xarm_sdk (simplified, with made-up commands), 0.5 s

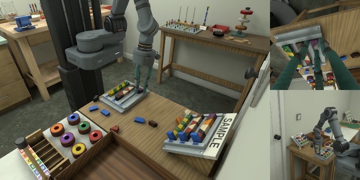R 408 4 39, 1 -20 -98, 86 50 -9, 38. Base. Camera 829 -522 531, -52 61 -59, 76 64 -1
arm.set_servo_cartesian([407.7, 3.6, 38.8, -174.7, 10.3, 120.8])
arm.set_gripper_position(252)
base.move(0.0, 0.0, 0.0)

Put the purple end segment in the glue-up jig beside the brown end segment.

arm.set_servo_cartesian([407.7, 3.2, 48.0, -174.9, 10.2, 120.9])
arm.set_gripper_position(255)
base.move(0.0, -0.1, 0.0)
